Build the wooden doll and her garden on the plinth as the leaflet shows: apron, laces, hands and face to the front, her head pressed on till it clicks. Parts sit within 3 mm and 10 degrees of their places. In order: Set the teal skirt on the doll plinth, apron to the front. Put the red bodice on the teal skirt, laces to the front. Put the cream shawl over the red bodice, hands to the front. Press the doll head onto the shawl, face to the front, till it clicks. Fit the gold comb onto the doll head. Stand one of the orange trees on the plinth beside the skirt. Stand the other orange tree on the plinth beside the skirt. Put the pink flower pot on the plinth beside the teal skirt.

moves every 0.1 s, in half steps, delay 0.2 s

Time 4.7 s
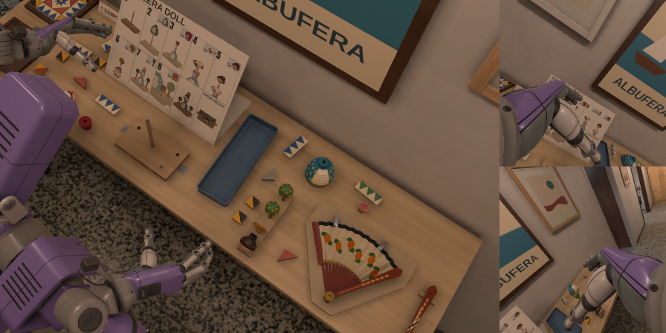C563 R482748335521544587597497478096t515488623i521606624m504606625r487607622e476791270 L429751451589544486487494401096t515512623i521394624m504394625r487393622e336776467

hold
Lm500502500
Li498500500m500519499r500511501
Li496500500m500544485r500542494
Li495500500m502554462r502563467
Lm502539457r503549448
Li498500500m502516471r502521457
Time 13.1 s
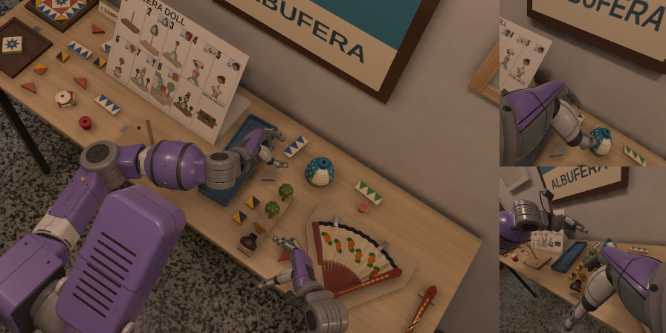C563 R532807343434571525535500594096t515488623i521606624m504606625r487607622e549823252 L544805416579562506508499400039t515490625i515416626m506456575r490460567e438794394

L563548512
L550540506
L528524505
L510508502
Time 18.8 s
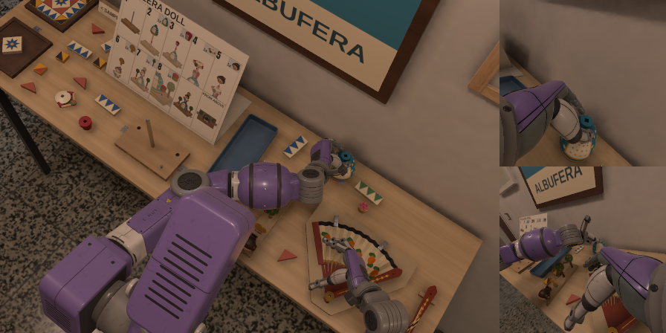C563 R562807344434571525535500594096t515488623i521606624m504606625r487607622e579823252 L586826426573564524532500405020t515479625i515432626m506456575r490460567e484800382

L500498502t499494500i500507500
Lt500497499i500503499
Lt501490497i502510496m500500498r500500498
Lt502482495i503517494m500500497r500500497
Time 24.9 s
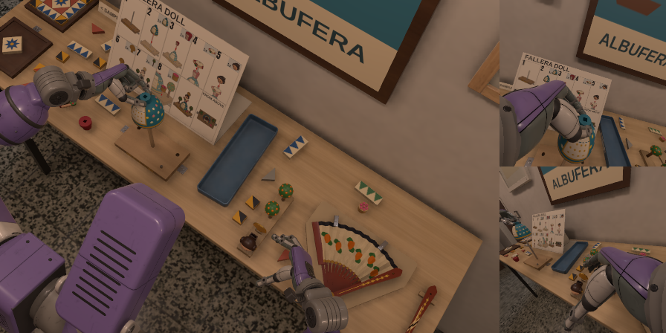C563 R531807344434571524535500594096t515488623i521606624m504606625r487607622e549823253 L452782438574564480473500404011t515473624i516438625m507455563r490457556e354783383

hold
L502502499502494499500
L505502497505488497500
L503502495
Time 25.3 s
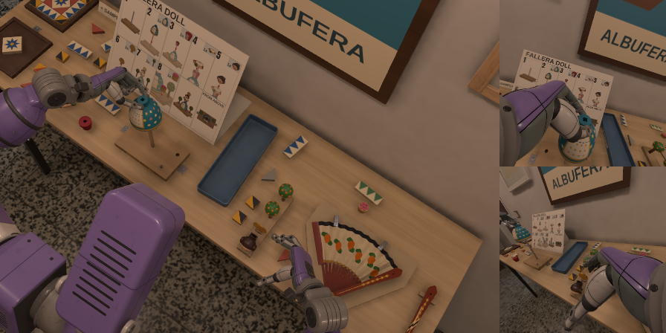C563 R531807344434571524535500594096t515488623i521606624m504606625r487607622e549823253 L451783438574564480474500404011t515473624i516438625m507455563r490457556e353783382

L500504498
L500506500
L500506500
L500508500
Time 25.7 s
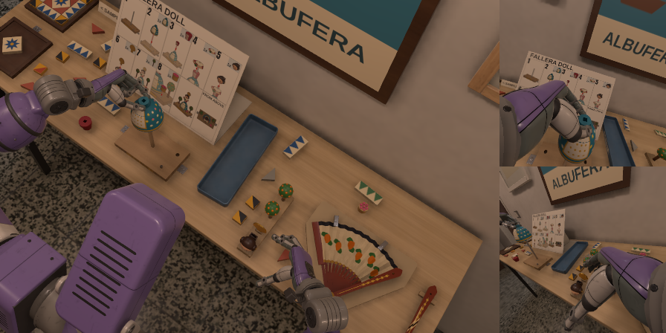C563 R531807344434571524535500594096t515488623i521606624m504606625r487607622e549823253 L452784438575564485478502402011t515473624i516438625m507455563r490457556e352783381

L500512500
L500512500
L500510500
hold
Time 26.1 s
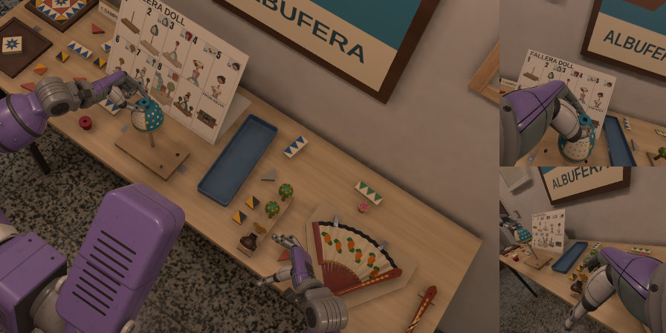C563 R531807344434571524535500594096t515488623i521606624m504606625r487607622e549823253 L452786438575564485478502402011t515473624i516438625m507455563r490457556e351783380

hold
hold
L500526500
L500552500
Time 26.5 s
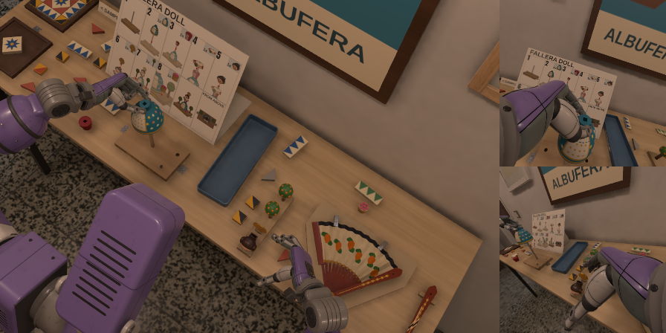C563 R531807344434571524535500594096t515488623i521606624m504606625r487607622e549823253 L452787438575564484478502402011t515473624i516438625m507455563r490457556e351783380

L500562500
L498562500
L500566500
L500564500
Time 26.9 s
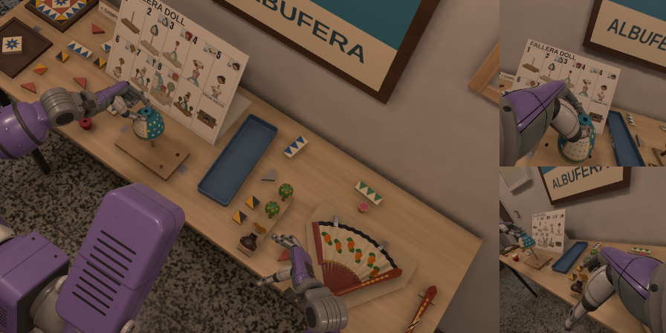C563 R531807344434571524535500594096t515488623i521606624m504606625r487607622e549823253 L452800438575564484478502402011t516473624i516438625m507455563r490457556e349784378

L500564500
L500562500
L500556500
L500548500500498500500
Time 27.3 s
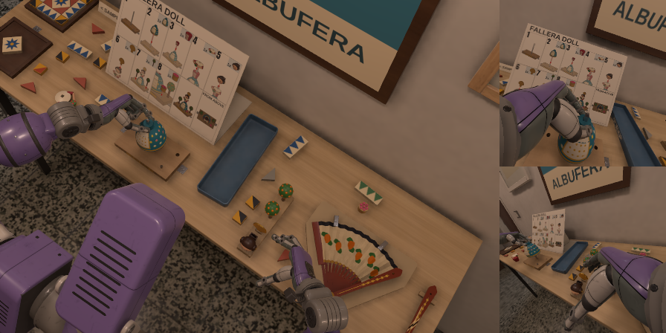C563 R531807344434571524535500594096t515488623i521606624m504606625r487607622e549823253 L452814438575564484478502403011t516473624i516439625m507455563r490457556e348785378

L500536500
L500524500
hold
hold
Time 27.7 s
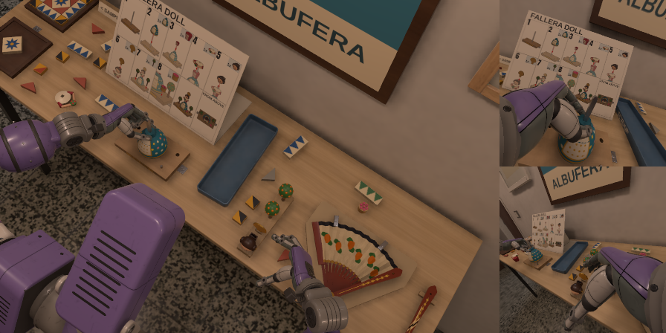C563 R531807344434571524535500594096t515488623i521606624m504606625r487607622e549823253 L452822438576564485479503402011t516473624i516439625m507455563r490457556e349787378

Lt502484496i502516494
Lt501495499i501506498
Lt500501500i500499500
Lt500501500i500499500
L500500500t500501500i500498500
Lt500502500i500498500
Lt499505500i500493500m500500502r500501502
Lt499511500i500487500m500499504r500501505
Lt499508500m500502507r500501505
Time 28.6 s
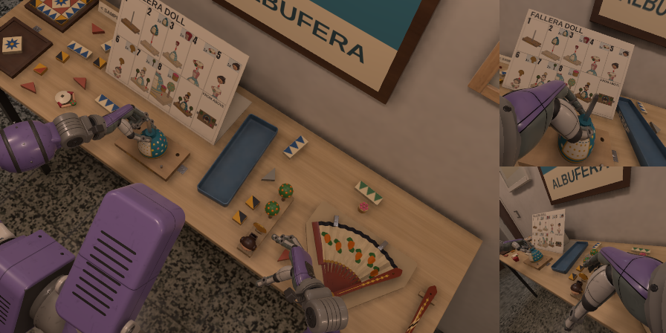C563 R531807344434571524535500594096t515488623i521606624m504606625r487607622e549823253 L452822438575564485479502402016t516476624i516435625m507455563r490457556e349787378

Lt500503500m500502508r500501506
Lr500501505
L496496501t500501500i500498500m500500503r500501504
L481484503t500507500i500492500
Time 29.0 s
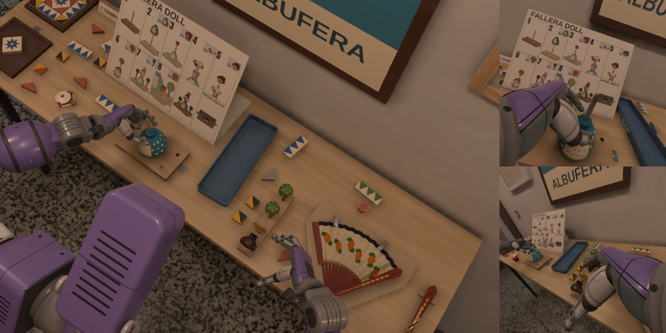C563 R531807344434571524535500594096t515488623i521606624m504606625r487607622e549823253 L452822438575564485479502402029t515484624i516423625m507457572r490459563e349787378

L465470508t500511500i500489500m500500501
L459468508
L454472511500502500500
L442484518501504502500
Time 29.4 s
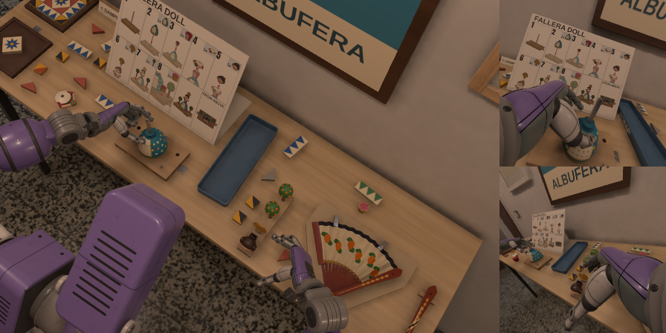C563 R531807344434571524535500594096t515488623i521606624m504606625r487607622e549823253 L447818439575564485479502402042t515492624i516414626m507457574r490460565e346783375

L430496526500508506500
L420510531500510508500
L410518537502512509500
L406522538502514509500
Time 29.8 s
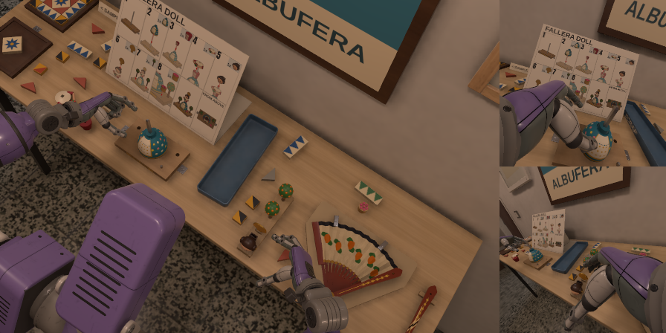C563 R531807344434571524535500594096t515488623i521606624m504606625r487607622e549823253 L433815443573566483475502403046t515495624i516412625m507457574r490460566e343780371

L408520539502514509500
L410522539501514511500
L408522539503512511500
L410524537503512511500
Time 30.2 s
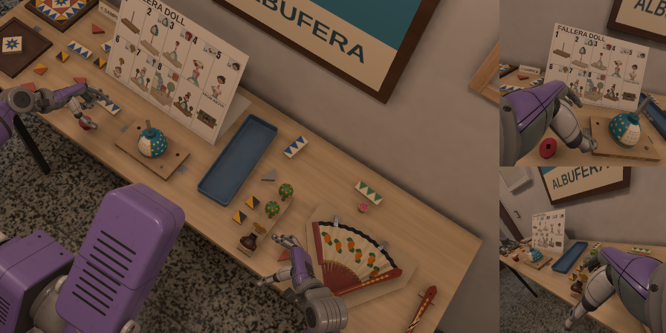C563 R531807344434571524535500594096t515488623i521606624m504606625r487607622e549823253 L413820451566571477466501406046t515495624i516412625m507457574r490460566e344781372

L422530532501512511500
L459540516500508506500
L494544500501504504500
L505530497
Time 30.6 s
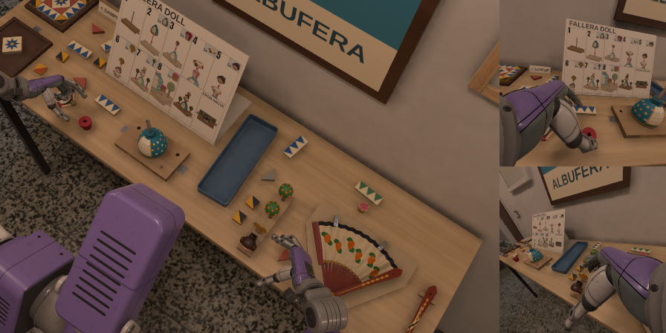C563 R531807344434571524535500594096t515488623i521606624m504606625r487607622e549823253 L395826459559576472457500410046t515495624i516412625m507457574r490460566e349786378

hold
hold
L502502499t500498500
L507508498t500494500i500505500
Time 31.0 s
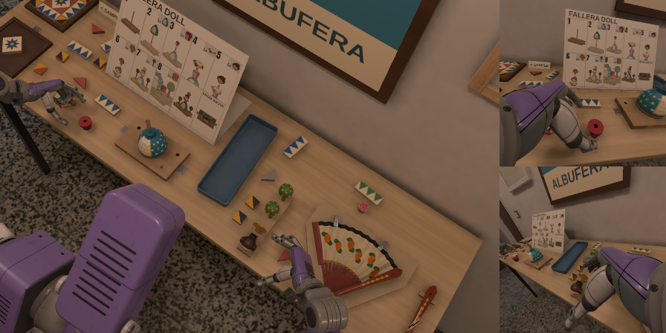C563 R531807344434571524535500594096t515488623i521606624m504606625r487607622e549823253 L395831458558577472456500410046t515495624i516412625m507457574r490460566e349787378

L512514495
L517520492t500495500i500505500
L519522490t500495500i500505500
L519524490i499505500
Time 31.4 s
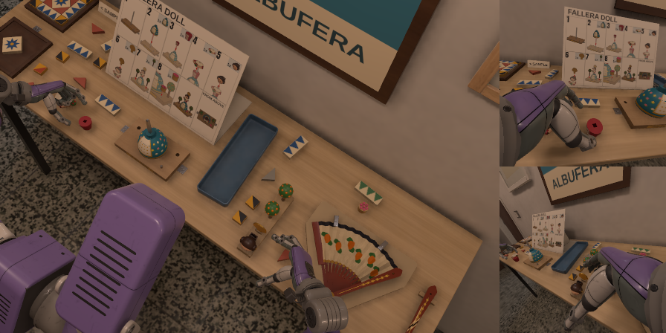C563 R531807344434571524535500594096t515488623i521606624m504606625r487607622e549823253 L397833457558577472456500410039t515490624i516416625m507457574r490460566e348787377

L517522492t499497500i499505500
L514518495t500497500i500505500
L509514496t500496500i500505500
L507508496t500496500i500505500
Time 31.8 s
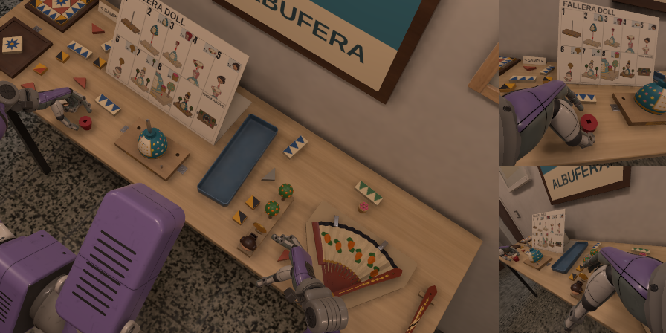C563 R531807344434571524535500594096t515488623i521606624m504606625r487607622e549823253 L401838455558577472456500410031t515486624i515422625m507457574r490460566e348787377

L505504497t500496500i500505500
Lt500496500i500505500
Lt500496500i500506500
Lt500496500i500506500
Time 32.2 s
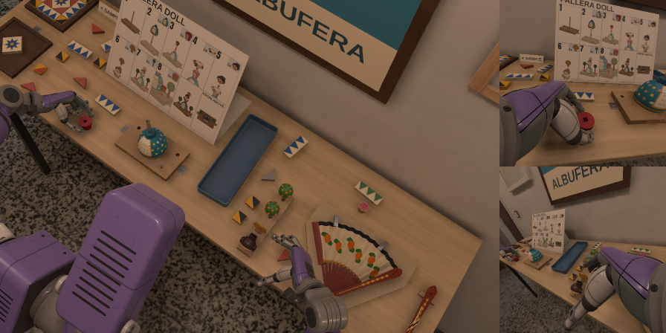C563 R531807344434571524535500594096t515488623i521606624m504606625r487607622e549823253 L402840455558577472456500410023t515481624i515428626m507457574r490460566e348787377

Lt500499500i500502500
Lt500491498i501509497m500500499r500500499
Lt501482496i502517495m500500497r500500497
Lt502477494i503522493
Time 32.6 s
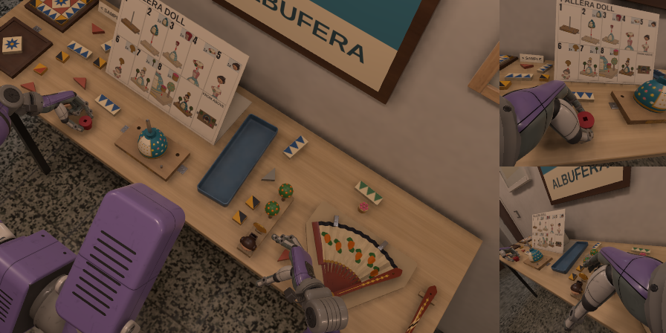C563 R531807344434571524535500594096t515488623i521606624m504606625r487607622e549823253 L402840455558577472456500410020t515479624i515431626m507457574r490460565e348787377

Lm500500497r500500497
Lt502477494i504522493m500500497r500500497
Lm500500497
Lm500500497r500500497
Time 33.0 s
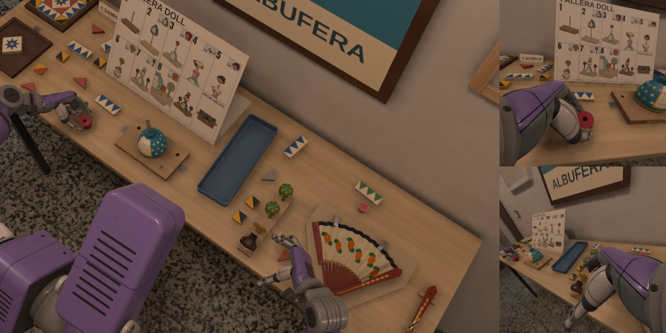C563 R531807344434571524535500594096t515488623i521606624m504606625r487607622e549823253 L402840455558577472456500410018t515478624i515434625m507457570r490460561e348787377

hold
Lt502476494m500500497r500499497
hold
Lm500500497
L500496500t503477494m500499498r500499499
L500480500
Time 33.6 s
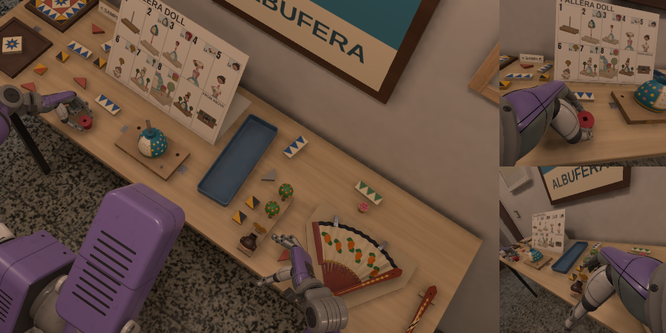C563 R531807344434571524535500594096t515488623i521606624m504606625r487607622e549823253 L402840455558577472456500410018t515478624i516433625m507457565r490459557e348787377

L500460500
L504452499
L510456494500496500500
L519460490500482500500
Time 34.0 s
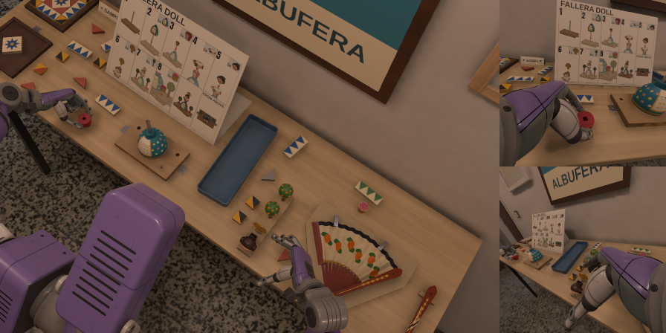C563 R531807344434571524535500594096t515488623i521606624m504606625r487607622e549823253 L402834455558577472456500410018t515478624i516433625m507456563r490458556e347786376

L531464485500470500500
L540464481500466500500
L542464480500464500500e479472470
L544464480500462500500e484474473
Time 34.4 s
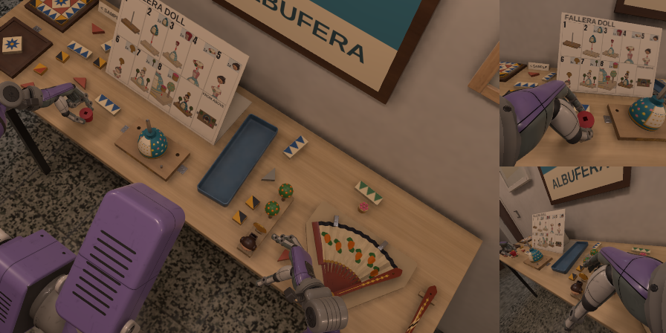C563 R531807344434571524535500594096t515488623i521606624m504606625r487607622e549823253 L407826453561577481471500404018t515478624i516434625m507456563r490458556e342779370

L546464481500462498500e492476483
L547466479499462498500e498484493
L547464479498464500500
L546464483500462500500
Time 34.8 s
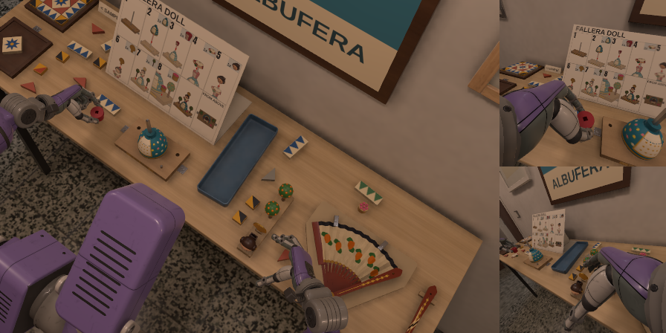C563 R531807344434571524535500594096t515488623i521606624m504606625r487607622e549823253 L417818449564577498498500400018t515478624i516434625m507456563r490458556e340774366

L546466483500462500500
L546464483500462498500
L548462483502462500500t503477493i502521493m500499499r500499500
L548464483500462500500
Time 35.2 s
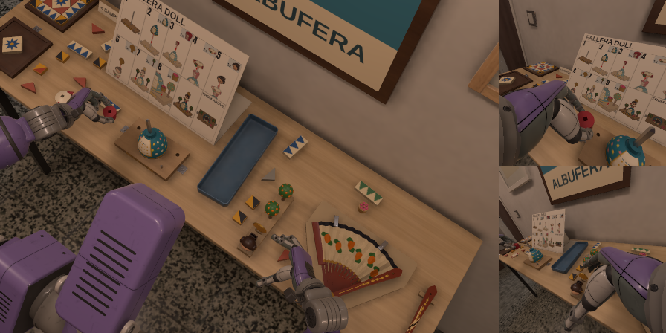C563 R531807344434571524535500594096t515488623i521606624m504606625r487607622e549823253 L427810445562577516525499403018t515478624i516434625m507456563r490458556e343778370

L548466481500462500500
L548466481500462500500
L550466484500462500500
L550466482498462501500e616530571
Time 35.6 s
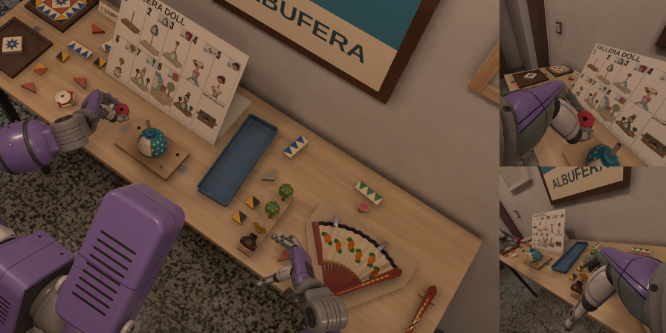C563 R531807344434571524535500594096t515488623i521606624m504606625r487607622e549823253 L437802442555576533551500414018t516477624i515433625m507455562r490457556e356790385

L552468480498462501500e610490561
L544478482500470502500e571438538
L532486487500476502500e540408520
L518494492498478500500e524408510
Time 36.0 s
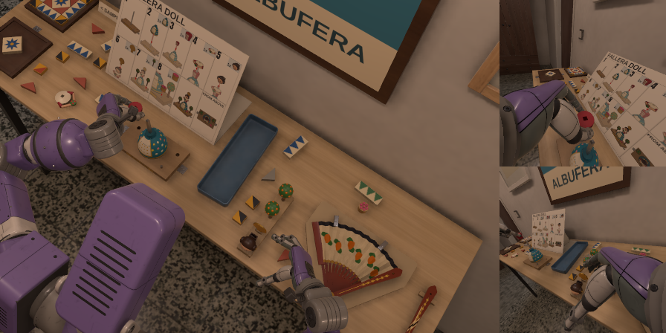C563 R531807345434571524535500594096t515488623i521606624m504606625r487607622e549823253 L447795438545576547573500431018t516477624i515433625m507455562r490457556e377787396

L514512495498486500500e522450503
L509522496e510490502
L504518499
hold
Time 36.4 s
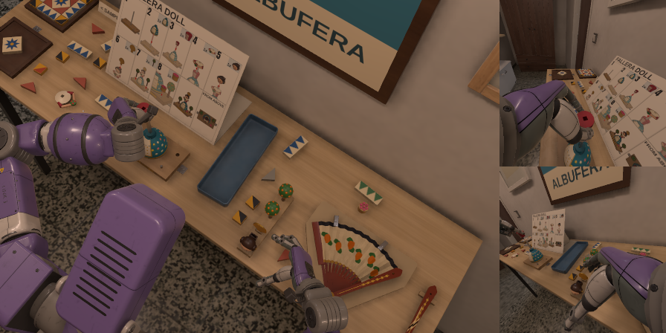C563 R531807344434571524535500594096t515488623i521606624m504606625r487607622e549823253 L451795437538576552581500441018t516477624i515433625m507455562r490457556e381776398

L500500500500500500500
hold
hold
L502502500498508500500t501477494
L502504499499512498500
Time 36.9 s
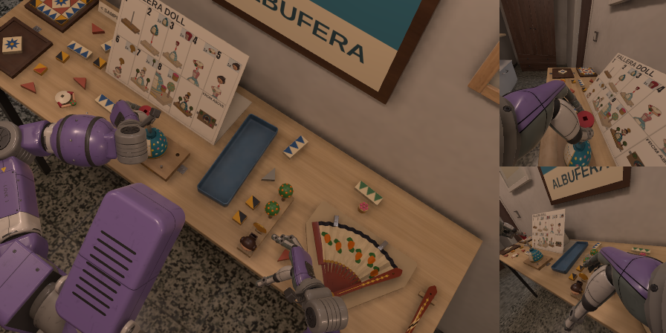C563 R531807344434571524535500594096t515488623i521606624m504606625r487607622e549823253 L451797437538576552581500441018t516477624i515433625m507455562r490457556e381776398

L500504498499508498500
L500504500500504498500
L500504500
L500508500
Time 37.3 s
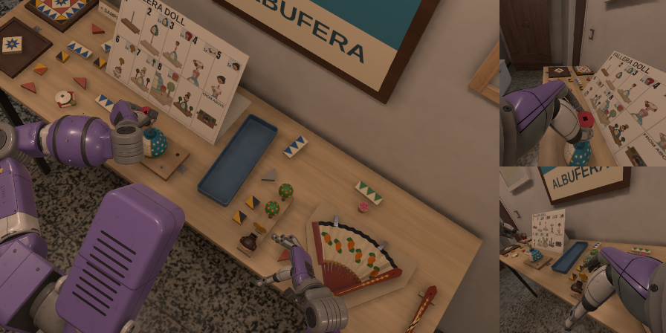C563 R531807344434571524535500594096t515488623i521606624m504606625r487607622e549823253 L452798436542576549577498437018t516478624i515433625m507455562r490457556e379777397

L500510500
L500512500
L500512500
L500508500
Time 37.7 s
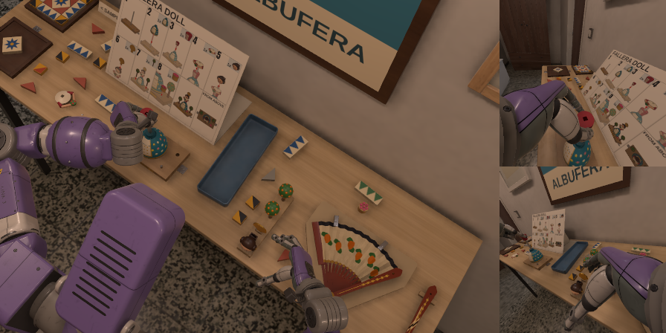C563 R531807344434571524535500594096t515488623i521606624m504606625r487607622e549823253 L452799436542576549577498436018t516478624i515433625m507455562r490457556e378778397

L500504500
L500502500
hold
Lt500477494
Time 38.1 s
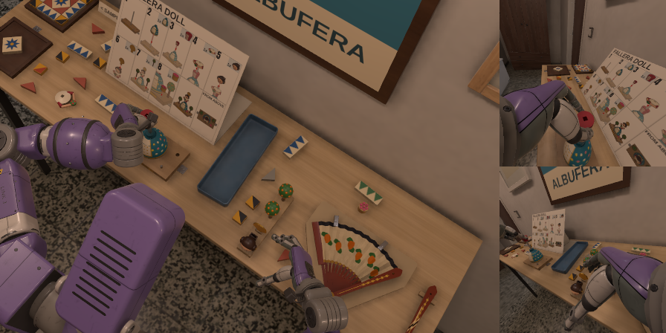C563 R531807344434571524535500594096t515488623i521606624m504606625r487607622e549823253 L452801436542576549577498436018t516477624i515433625m507455562r490457556e378779397

L500506500
L500524500
L500542500
L500548500
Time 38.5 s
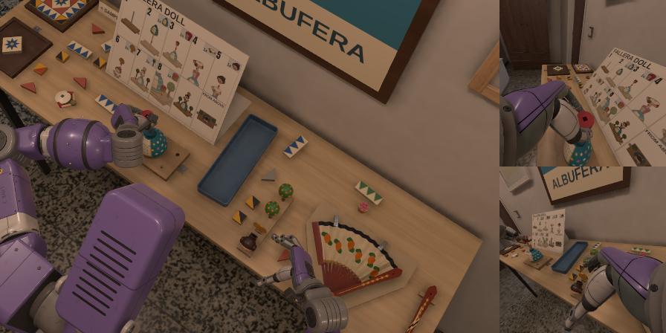C563 R531807344434571524535500594096t515488623i521606624m504606625r487607622e549823253 L452803436542576549577498436018t514477624i515433625m507455562r490457556e378779397

L500544500
L500536500e496508499
L500526500
L500516500
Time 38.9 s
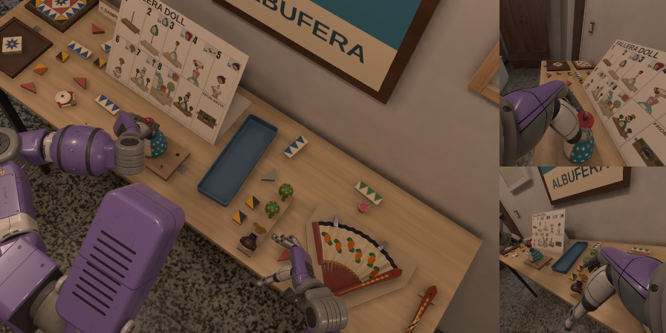C563 R531807344434571524535500594096t515488623i521606624m504606625r487607622e549823253 L452813436542576549577498436018t514477624i515433625m507455562r490457556e377783397

L500512500
L500508500
hold
hold
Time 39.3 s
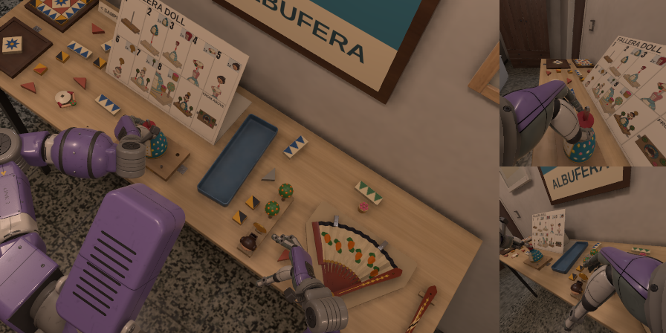C563 R531807344434571524535500594096t515488623i521606624m504606625r487607622e549823253 L452815436542576549577498436018t515477624i515433625m507455562r490457556e377784397

L500502500t501479494i503519494
L500498500t501492498i501508498
Lt501505501i500496501
Lt501505501i500495501
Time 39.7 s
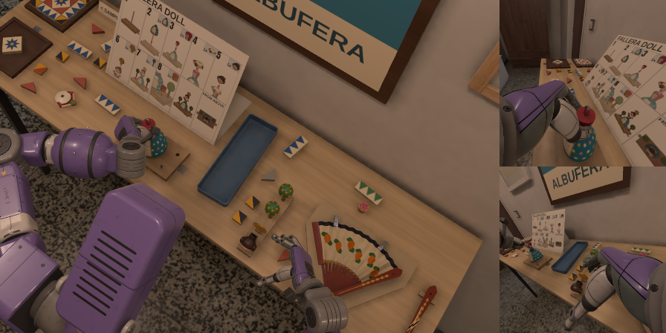C563 R531807344434571524535500594096t515488623i521606624m504606625r487607622e549823253 L452815436542576549577498436013t514473623i515437624m507455562r490457556e377784397

Lt501505500i500495500
Lt500504500i499496500
Lt500505500i499496500
Lt500508500i500491500m500501505r500502504
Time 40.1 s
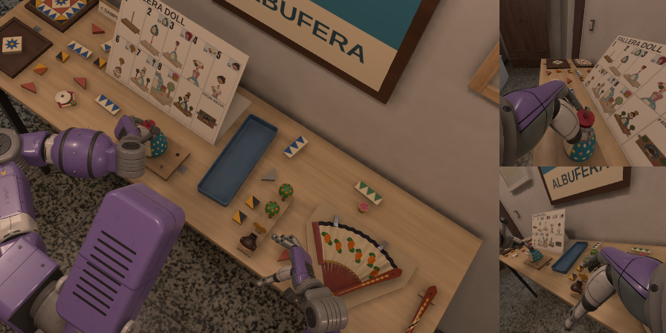C563 R531807344434571524535500594096t515488623i521606624m504606625r487607622e549823253 L452815436542576549577498436021t515479624i515431625m507455562r490457556e377784397

Lt500505500m500502507r500503506
Lm499501508r500502507
Li500498500m499500506r500501505
L492486490m500500504r500500504
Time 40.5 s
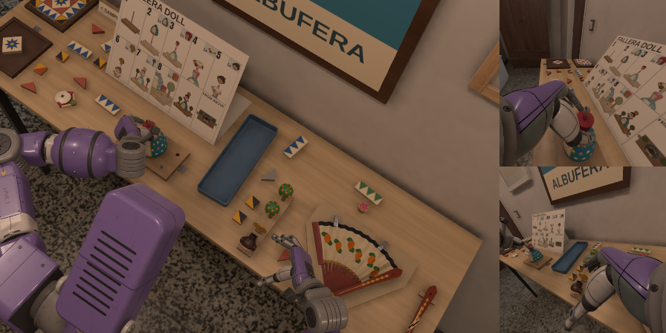C563 R531807344434571524535500594096t515488623i521606624m504606625r487607622e549823253 L452815436542576549577498436031t515485624i515422625m507457569r490460562e377784397

L483468479m500500503
L475460475
L470460480
L457468499494498507500
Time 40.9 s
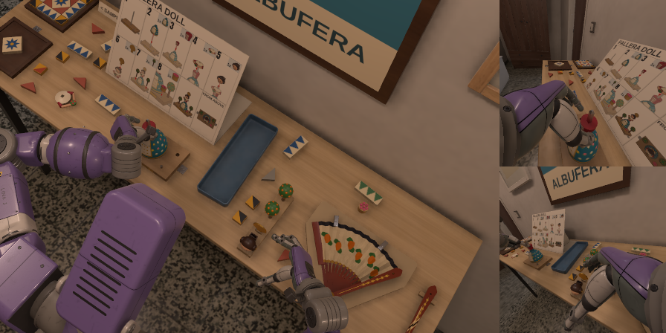C563 R531807344434571524535500594096t515488623i521606624m504606625r487607622e549823253 L448809433542576549577498436032t515486624i515422625m506457574r490460566e374782396

L442478525488494514500
L431486545485494517500e464484481
L421490559483494518500
L418494564483492520500
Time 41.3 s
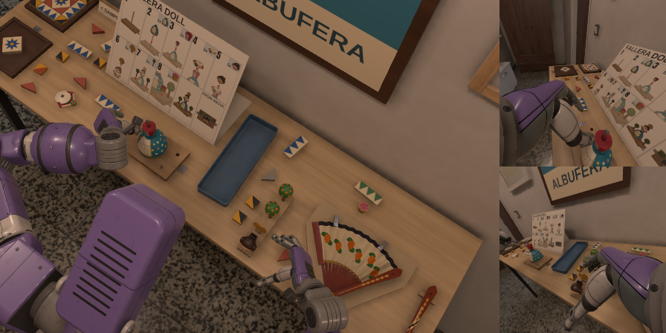C563 R531807344434571524535500594096t515488623i521606624m504606625r487607622e549823253 L436804437535582545579500439032t515486624i515422625m506456574r490460566e367779392

L420496562483492520500
L432496555485494517500
L446496544491496512500
L467496525496498507500
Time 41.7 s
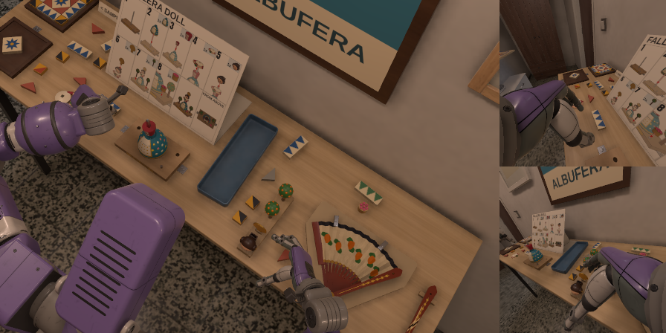C563 R531807344434571524535500594096t515488623i521606624m504606625r487607622e549823253 L419804450520592535582504443032t515486624i515422625m506456574r490460566e363778389

L488498507499498504500
hold
L502500500
hold
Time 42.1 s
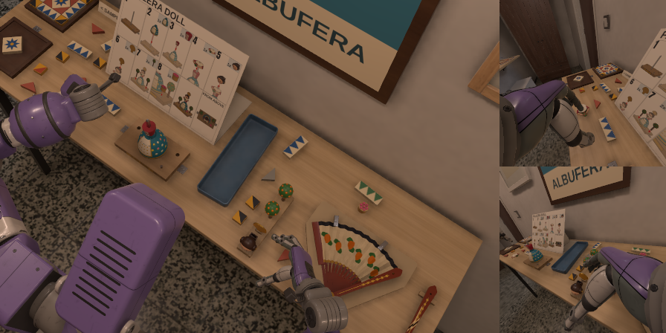C563 R531807344434571524535500594096t515488623i521606624m504606625r487607622e549823253 L415803453516593533582505443032t515486624i515422625m506456574r490460566e363778389

Lt500501501i501497501m500500503
Lt500509502i503489502m499498518
Lt500518501i505482501m499482538
Lt500522498i505482499m500449544
Lt501517497i506485497m501446530
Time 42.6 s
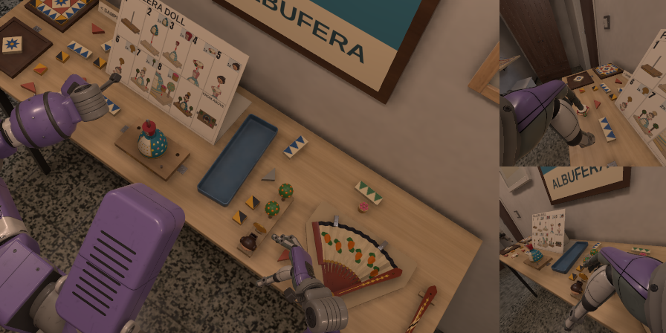C563 R531807344434571524535500594096t515488623i521606624m504606625r487607622e549823253 L415803453516593533582506444042t515492626i517413627m505456587r490460566e363778389

Lm501466510
Lm501481500
hold
L498502501t500499500i500504501m500502499
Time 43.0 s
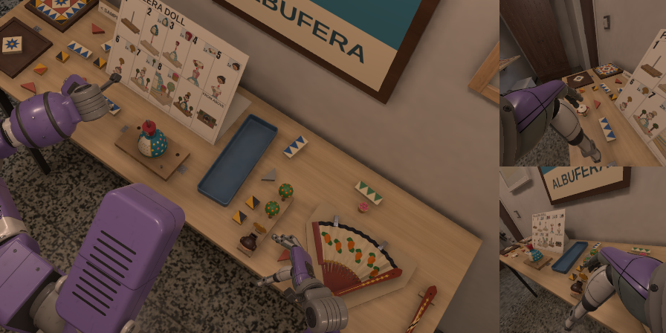C563 R531807344434571524535500594096t515488623i521606624m504606625r487607622e549823253 L415803453516593533582506444096t515512623i523395624m506402626r490460566e363778389

L480514515493498502500t500495501i500508501m500505500
L456528534486496507500t499493501m500506500
L440540549480494507500t500490502i500504501e500500502
L430546557477494509500t500497500i500501500e505500503
